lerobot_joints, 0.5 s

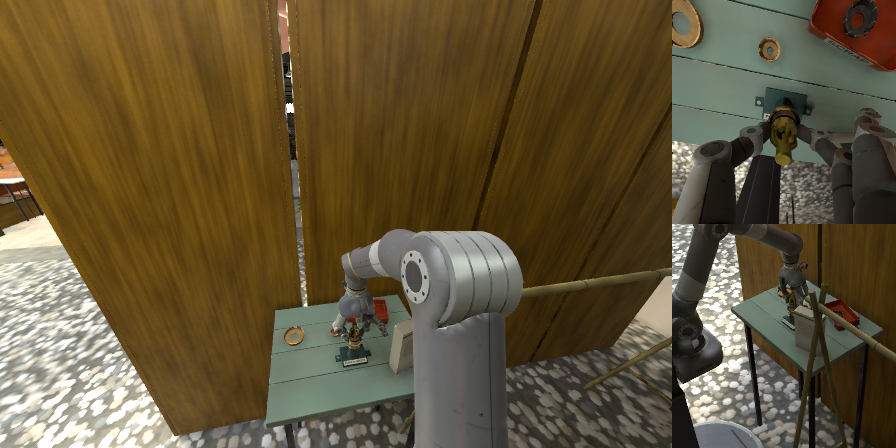R joints 13 19 15 110 -23 61 69, 555 -1 122, 0 0 -100, 17 -99 0, 29, tips 0 -28 176, 30 103 173, 0 25 178, -30 100 175. Torso joints 752. Base. Camera 31 143 776, 90 -14 -42, -15 -99 0
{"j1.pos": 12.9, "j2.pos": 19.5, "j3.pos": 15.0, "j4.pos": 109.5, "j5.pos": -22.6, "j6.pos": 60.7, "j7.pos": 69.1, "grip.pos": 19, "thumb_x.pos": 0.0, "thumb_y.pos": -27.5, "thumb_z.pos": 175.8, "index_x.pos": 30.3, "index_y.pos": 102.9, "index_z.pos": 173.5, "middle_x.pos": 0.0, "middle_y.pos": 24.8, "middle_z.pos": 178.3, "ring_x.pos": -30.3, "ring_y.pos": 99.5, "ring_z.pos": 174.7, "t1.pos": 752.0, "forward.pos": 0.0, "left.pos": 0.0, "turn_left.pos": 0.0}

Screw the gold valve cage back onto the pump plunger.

{"j1.pos": 17.8, "j2.pos": 20.0, "j3.pos": 20.8, "j4.pos": 109.6, "j5.pos": -25.4, "j6.pos": 60.9, "j7.pos": 51.0, "grip.pos": 25, "thumb_x.pos": 0.0, "thumb_y.pos": -32.5, "thumb_z.pos": 175.9, "index_x.pos": 30.3, "index_y.pos": 104.1, "index_z.pos": 172.9, "middle_x.pos": 0.0, "middle_y.pos": 30.5, "middle_z.pos": 178.7, "ring_x.pos": -30.3, "ring_y.pos": 100.4, "ring_z.pos": 174.3, "t1.pos": 752.2, "forward.pos": 0.1, "left.pos": 0.0, "turn_left.pos": 0.0}
